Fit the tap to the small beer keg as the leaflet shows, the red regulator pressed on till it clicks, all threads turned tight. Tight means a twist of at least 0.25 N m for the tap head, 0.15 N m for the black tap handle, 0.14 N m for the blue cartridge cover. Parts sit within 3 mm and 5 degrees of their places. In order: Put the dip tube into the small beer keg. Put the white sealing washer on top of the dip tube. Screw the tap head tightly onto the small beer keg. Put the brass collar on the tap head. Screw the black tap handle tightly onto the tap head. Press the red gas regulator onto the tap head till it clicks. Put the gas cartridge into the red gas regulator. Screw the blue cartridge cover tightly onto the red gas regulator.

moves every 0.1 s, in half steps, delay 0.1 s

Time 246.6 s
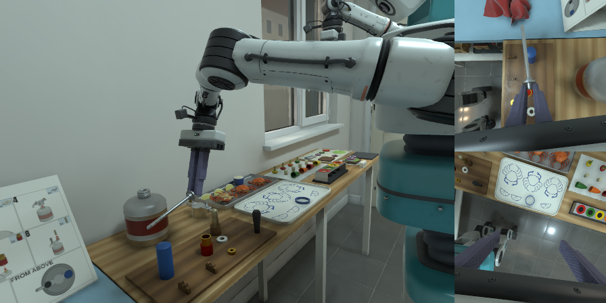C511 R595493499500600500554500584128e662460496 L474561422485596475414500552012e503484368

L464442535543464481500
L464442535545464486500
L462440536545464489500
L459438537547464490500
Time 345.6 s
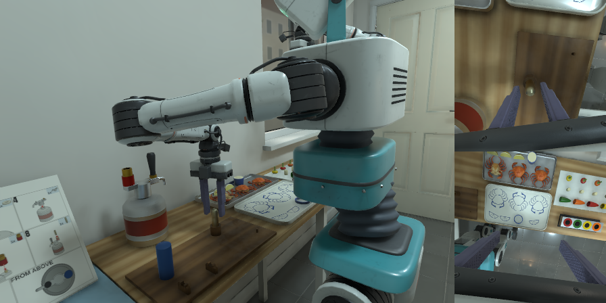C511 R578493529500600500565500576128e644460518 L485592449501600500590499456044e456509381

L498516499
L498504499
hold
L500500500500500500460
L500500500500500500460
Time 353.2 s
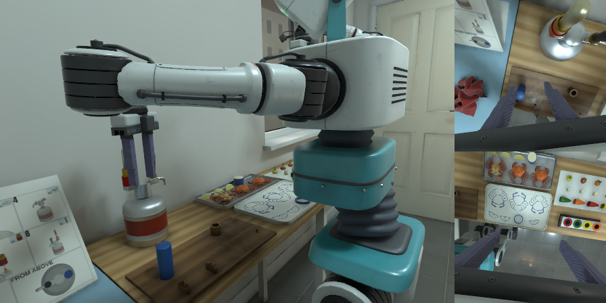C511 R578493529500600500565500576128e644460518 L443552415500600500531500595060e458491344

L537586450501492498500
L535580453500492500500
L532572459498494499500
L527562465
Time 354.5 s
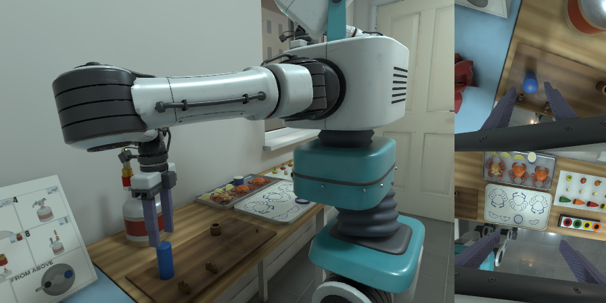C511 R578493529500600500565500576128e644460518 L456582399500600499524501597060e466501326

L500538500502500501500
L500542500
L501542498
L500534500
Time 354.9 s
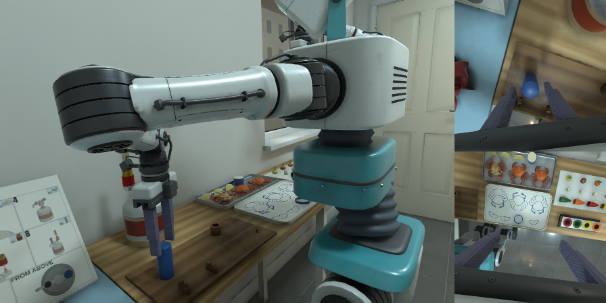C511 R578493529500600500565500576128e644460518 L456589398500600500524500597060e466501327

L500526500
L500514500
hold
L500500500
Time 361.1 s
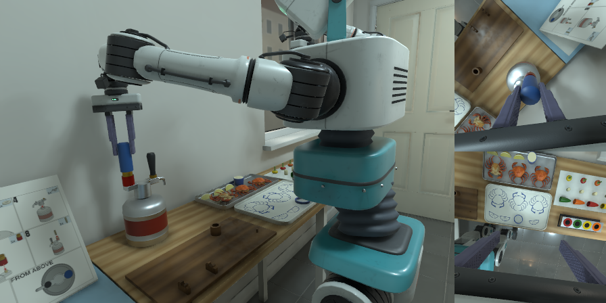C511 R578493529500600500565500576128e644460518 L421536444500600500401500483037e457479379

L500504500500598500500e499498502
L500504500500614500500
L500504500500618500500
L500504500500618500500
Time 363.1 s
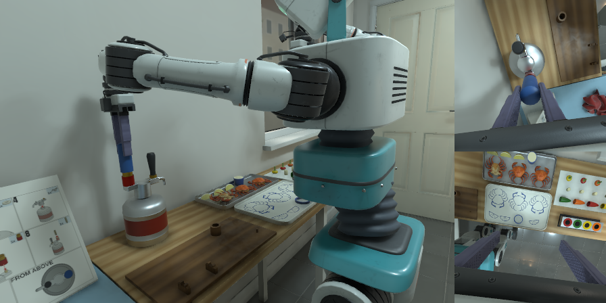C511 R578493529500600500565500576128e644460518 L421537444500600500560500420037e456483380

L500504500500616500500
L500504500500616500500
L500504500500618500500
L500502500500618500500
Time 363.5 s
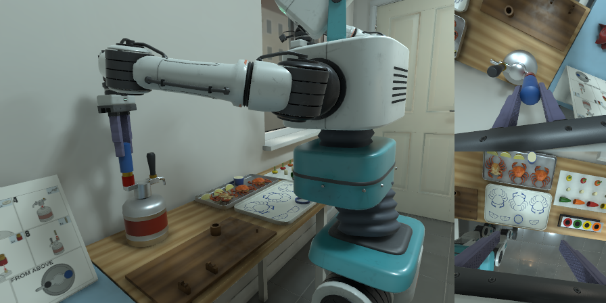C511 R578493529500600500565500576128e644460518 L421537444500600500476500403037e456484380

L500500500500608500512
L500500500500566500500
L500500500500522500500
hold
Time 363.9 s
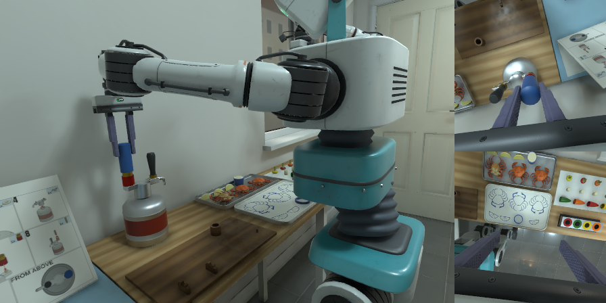C511 R578493529500600500565500576128e644460518 L421537444500600500423500436039e456484380

hold
hold
L500500500500492500500
L500500500500450500500
L500500500500406500500e501490503
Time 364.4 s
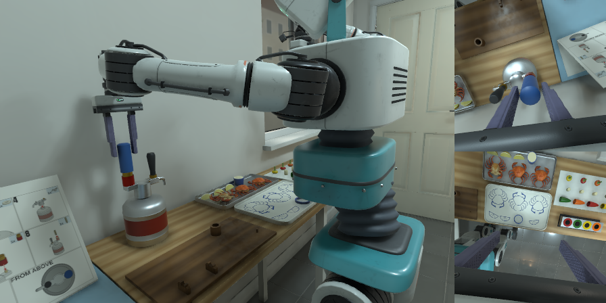C511 R578493529500600500565500576128e644460518 L421537444500600500424500434049e456484380

L499500502500388500500
L500498500500384500500
L500500500500384500500
L500500500500384500500
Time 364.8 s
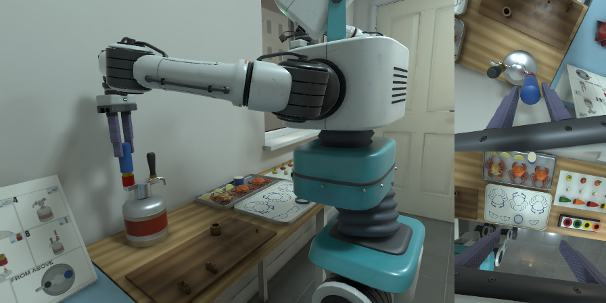C511 R578493529500600500565500576128e644460518 L421537445500600500494500400049e456483380

L500500500500384500500
L500500500500384500500
L500500500502384501500
L500500500502384501500
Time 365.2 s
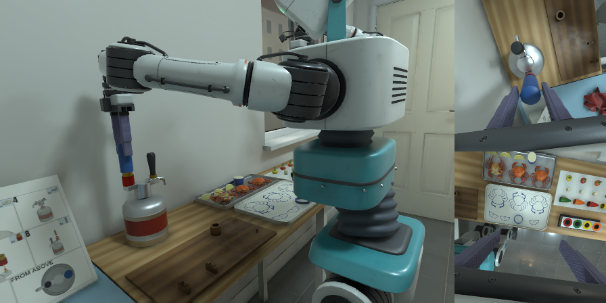C511 R578493529500600500565500576128e644460518 L421537444500600500574500433049e456483380

L500500500500384500500
L500500500500384500500
L502500501500384500500e502492497
L500500500500384500500
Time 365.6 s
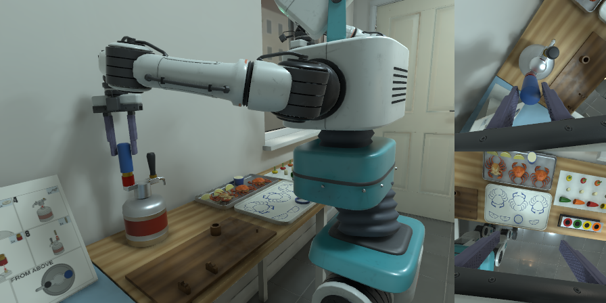C511 R578493529500600500565500576128e644460518 L421537444500600500599500516049e456483380

L500500500500384500500
L500500500500384500500
L500500500500384500500
L500500500500384500500
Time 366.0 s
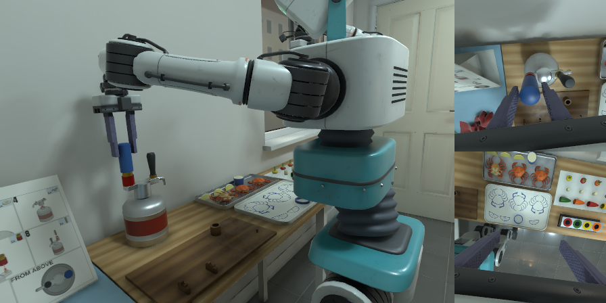C511 R578493529500600500565500576128e644460518 L421537445500600500550500587049e457481380

L500500500500384500500
L500500500500384500500
L500500500500384500500e503490499
L500500500500384500500
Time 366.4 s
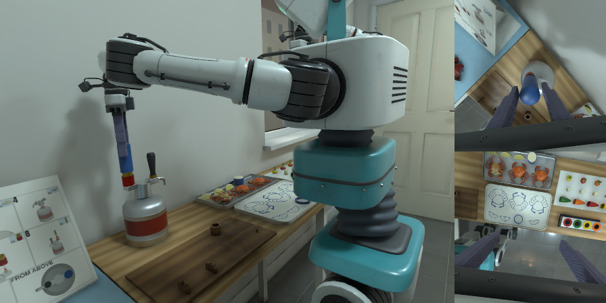C511 R578493529500600500565500576128e644460518 L421537445500600500463500593049e457481380

L500500500500384500500
L500500500500384500500
L500500500500384500500
L500500500500392500460
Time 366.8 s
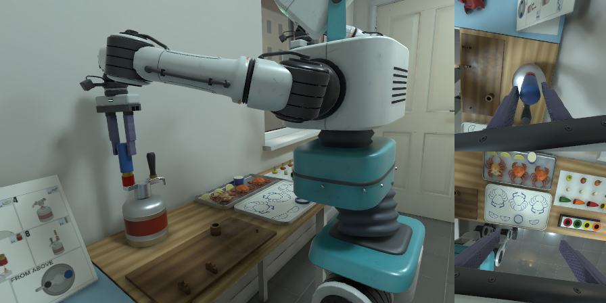C511 R578493529500600500565500576128e644460518 L421537445500600500405500530049e457479379

L500500500500432500460
L500500500500476500460
hold
L500500500500502500462
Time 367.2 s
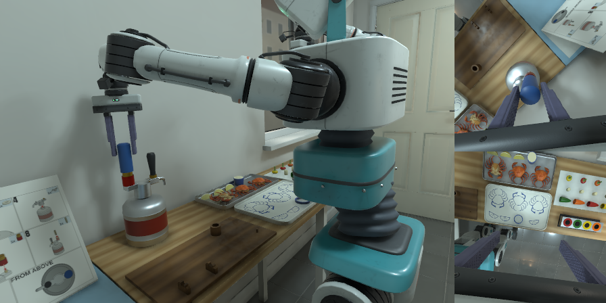C511 R578493529500600500565500576128e644460518 L421537445500600500403500478038e457479379

hold
hold
hold
L500502500500548500500
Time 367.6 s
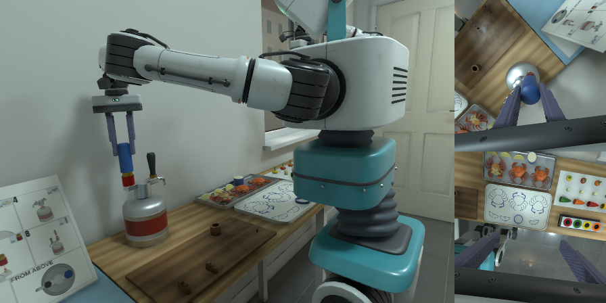C511 R578493529500600500565500576128e644460518 L421537445500600500402500478037e457479379

L500504500500598500500
L500504500500616500500
L500504500498616499500
L500504500498616499500
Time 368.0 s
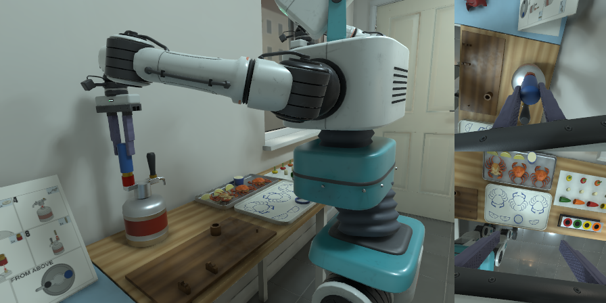C511 R578493529500600500565500576128e644460518 L421537445500600500412500547037e457480379

L500504500500616500500e499498502
L500504500500616500500
L500504500500616500500
L500504500500618500500
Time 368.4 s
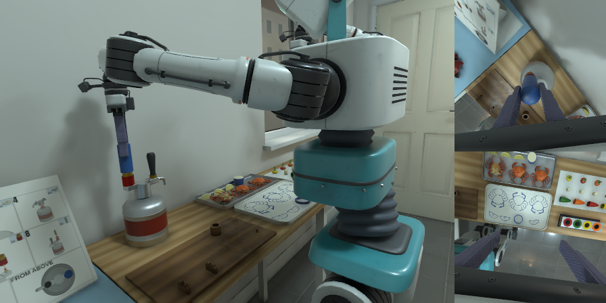C511 R578493529500600500565500576128e644460518 L421537444500600500481500598037e457480379

L500504500500618500500
L500504500500616500500
L500504500500616500500
L499504502500616500500
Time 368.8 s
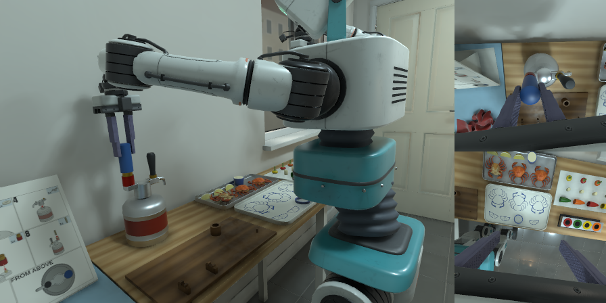C511 R578493529500600500565500576128e644460518 L421537444500600500565500576037e457482380

L499504502500616500500
L499504502500616500500
L499504502502616501500
L499504502502616501500
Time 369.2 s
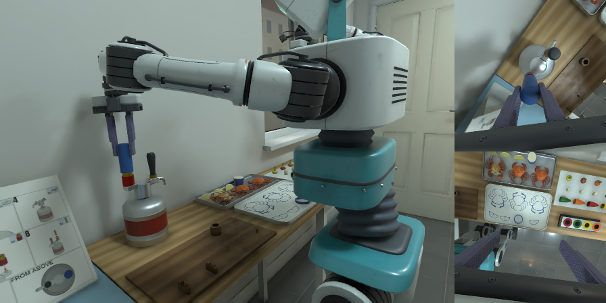C511 R578493529500600500565500576128e644460518 L421537444500600500600500498037e456483380

L499504502500618500500
L501504503500618500500e501498498
L502504501500616500500
L502504501500616500500
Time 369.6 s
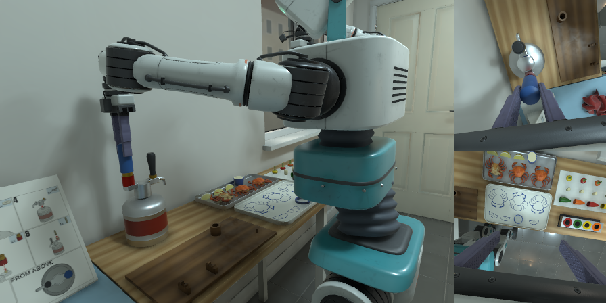C511 R578493529500600500565500576128e644460518 L421537444500600500560500420037e456483380

L502504501500616500500
L502504501501616498500
L502504501501616498500
L502502501500618500500
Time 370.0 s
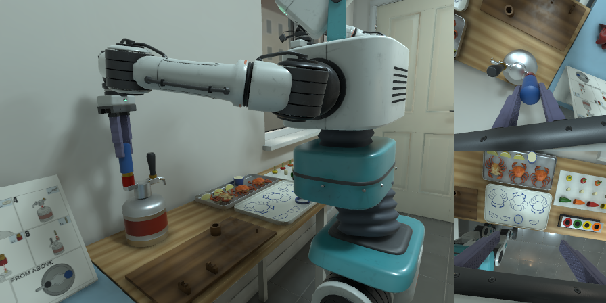C511 R578493529500600500565500576128e644460518 L421537444500600500476500403037e456484380

L502500501500610500512
L502500501501566498500
L500500500501522498500
hold
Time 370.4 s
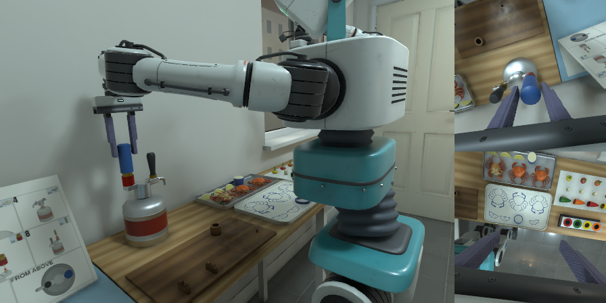C511 R578493529500600500565500576128e644460518 L421537445500600500423500436049e456484380

L500500500500492500500
L500500500500450500500
L500500500500406500500
L500500500500386500500
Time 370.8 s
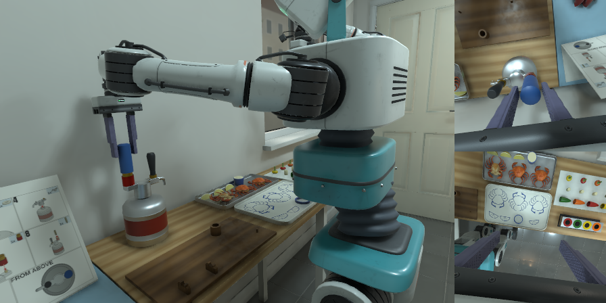C511 R578493529500600500565500576128e644460518 L421537445500600500442501418049e456484380

L500500500500384500500e501490498
L500500500500384500500
L500498500500384500500
L500500500500384500500
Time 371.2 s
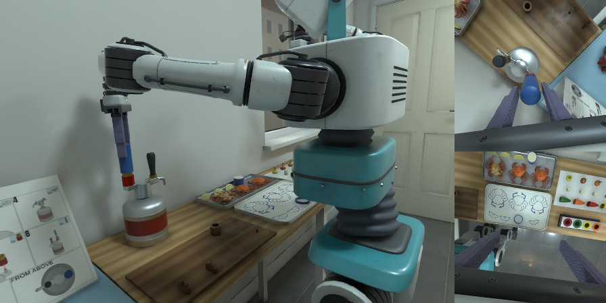C511 R578493529500600500565500576128e644460518 L421537445500600500527500404049e456483379

L500500500500384500500
L500500500500384500500
L500500500500384500500
L500500500500384500500
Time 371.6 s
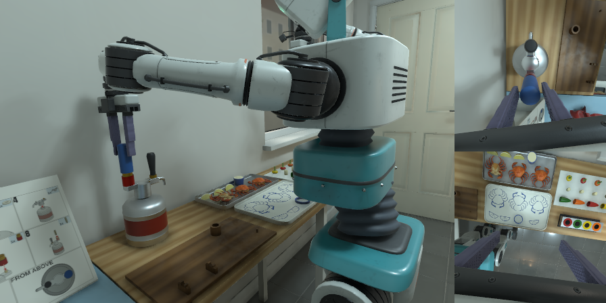C511 R578493529500600500565500576128e644460518 L421537444500600500592500461049e456483380

L500500500500384500500
L500500500502384501500
L500500500502384501500e501488498
L500500500500384500500
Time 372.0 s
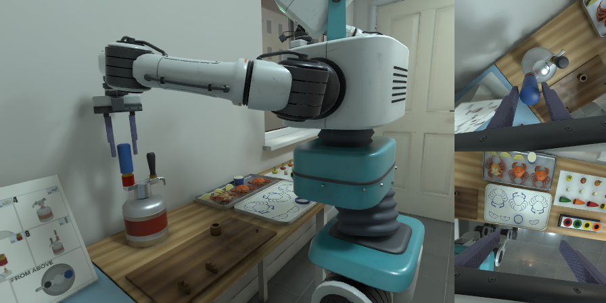C511 R578493529500600500565500576128e644460518 L421537445500600500588500547049e456483380

L500498500500384500500
L500500500500384500500
L500500500500384500500
L500500500500384500500
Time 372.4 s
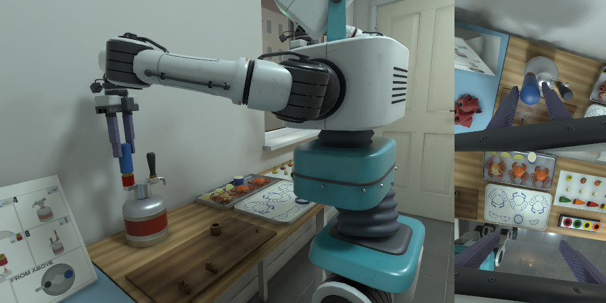C511 R578493529500600500565500576128e644460518 L421537444500600500518500598049e457481380

L500500500500384500500
L500500500500384500500
L500500500500384500500
L500500500500384500500
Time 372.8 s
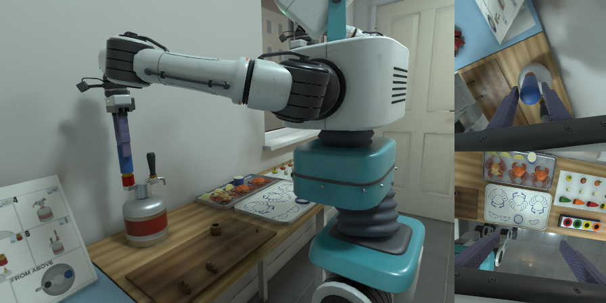C511 R578493529500600500565500576128e644460518 L421537444500600500435500576049e457480380

L500500500500384500500
L500500500500384500500
L500500500500392500460
L500500500500432500460e502490501
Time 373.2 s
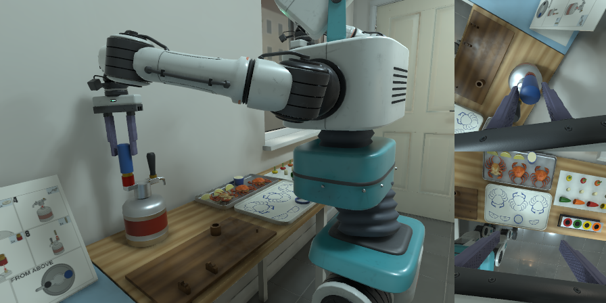C511 R578493529500600500565500576128e644460518 L421537445500600500400500498049e457480379

L500500500500478500460
L502500501500498500500
L500500500500500500462
hold
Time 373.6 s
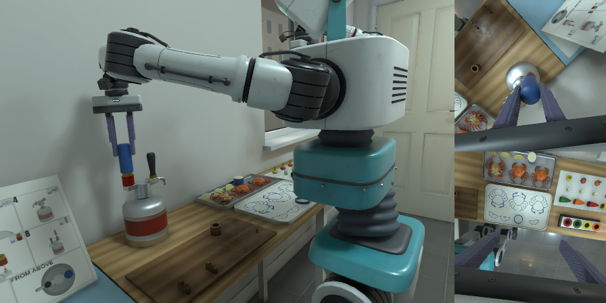C511 R578493529500600500565500576128e644460518 L421537445500600500402500478037e457478379

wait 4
L500502500500550500500
L500504500500600500500
L500504500500614500500
L500504500500616500500
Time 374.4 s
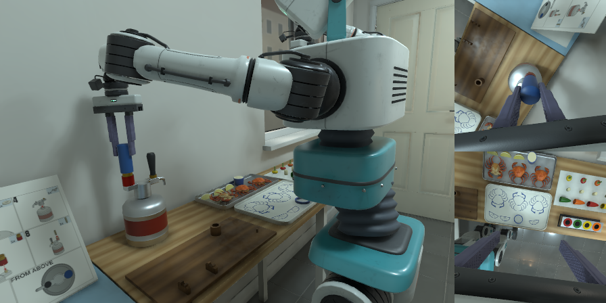C511 R578493529500600500565500576128e644460518 L421537445500600500401500515037e457479379

L500504500500616500500
L500504500500616500500
L500504500500616500500
L500504500500616500500
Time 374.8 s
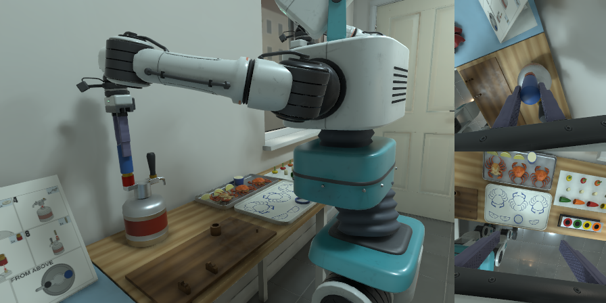C511 R578493529500600500565500576128e644460518 L421537444500600500450500586037e457481379

L500504500500616500500
L500504500500616500500
L500504500500616500500
L500504500500618500500
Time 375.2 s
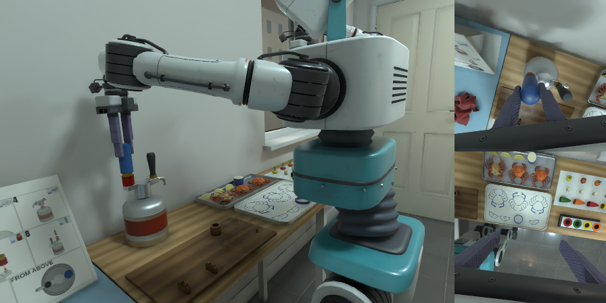C511 R578493529500600500565500576128e644460518 L421537444500600500536500593037e456482379

L500504500500618500500e500498500
L500504500500616500500
L499504502500616500500
L499504502500616500500
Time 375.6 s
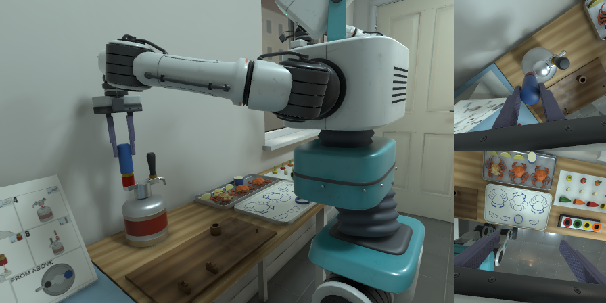C511 R578493529500600500565500576128e644460518 L421537444500600500595500530037e456482379

L500504500500616500500
L500504500500616500500
L500504500500616500500
L500504500500616500500
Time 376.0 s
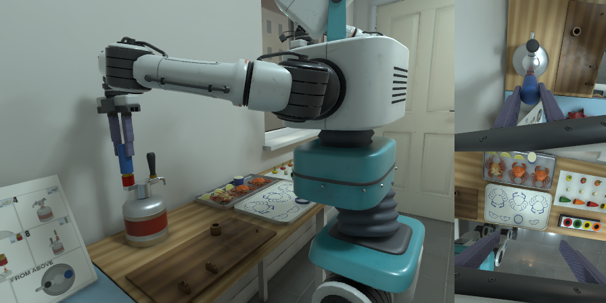C511 R578493529500600500565500576128e644460518 L421537444500600500583500445037e456483380

L502504501500618500500
L502504501500618500500
L502504501500616500500
L502504501500616500500
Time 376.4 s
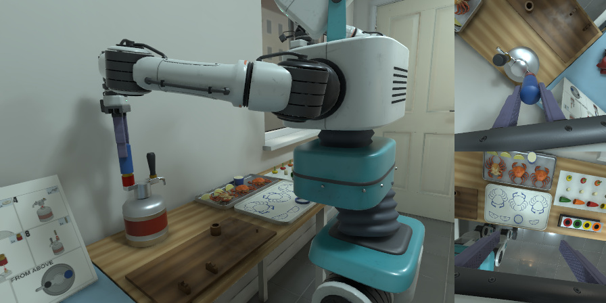C511 R578493529500600500565500576128e644460518 L421537444500600500509500400037e456484380

L500502500500616500500
L500500500501608498512e500496500
L500500500500568500500
L502500501
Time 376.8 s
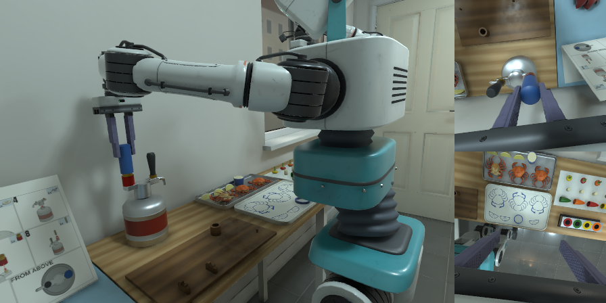C511 R578493529500600500565500576128e644460518 L421538444500600500430500429037e456484380

hold
hold
L500500500500500500500
L500500500500492500500
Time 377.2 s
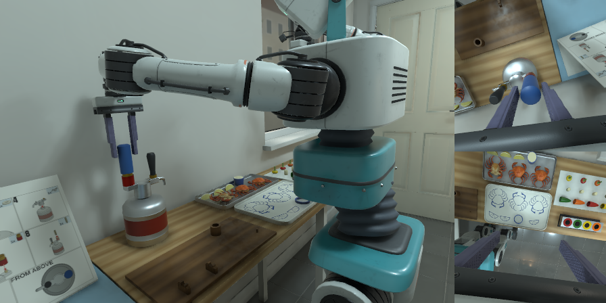C511 R578493529500600500565500576128e644460518 L421538445500600500423500436049e456484380

L500500500500450500500
L500500500500408500500
L500498500500390500500
L500498500500386500500
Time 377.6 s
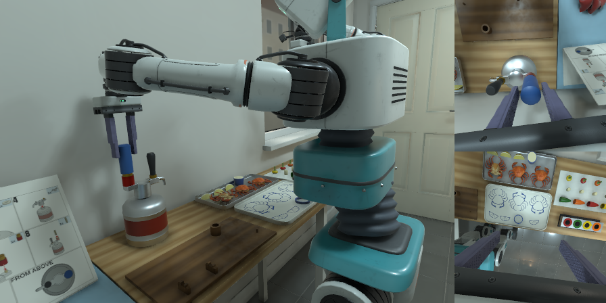C511 R578493529500600500565500576128e644460518 L421538445500600500451500413049e456484380

L500500500500386500500
L500500500500386500500
L500500500502384501500
L500500500502392501460
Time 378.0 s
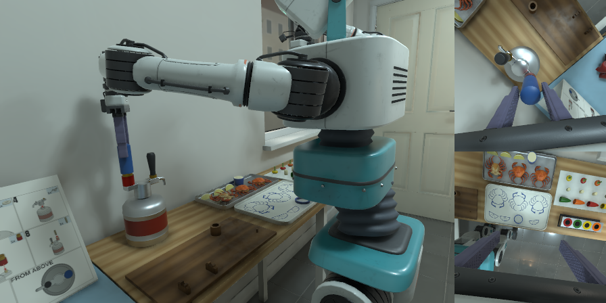C511 R578493529500600500565500576128e644460518 L421537445500600500536500407049e456484380

L498500499500434500460e502492501
L500500500500478500460
hold
hold
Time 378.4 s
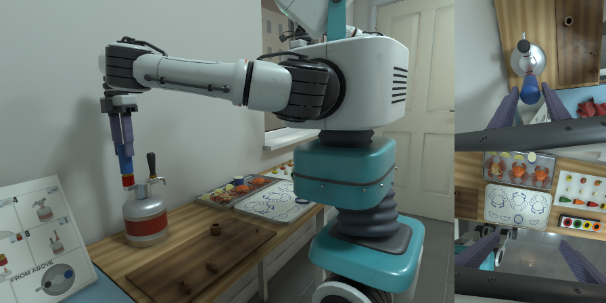C511 R578493529500600500565500576128e644460518 L421537445500600500578500437049e456483380

L498500499501502498463
hold
L500500500500500500500
hold
